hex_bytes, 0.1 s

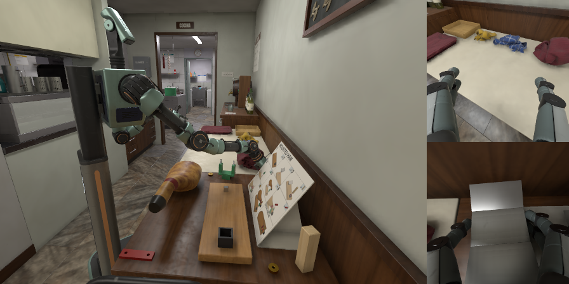R 351 525 1013, 65 76 -4, -6 0 -100, 91, tips 0 -54 146, 12 54 147, -12 54 147. L -185 306 1471, 78 51 35, 37 7 -93, 126, tips 0 75 145, 12 -74 147, -12 -74 147. Base. Camera 556, 0 30 95, 100 -1 0

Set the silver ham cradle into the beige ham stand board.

80080080080080080061A8008008008008248048007CD804800800800800800800000800800800800800800800800800800800800
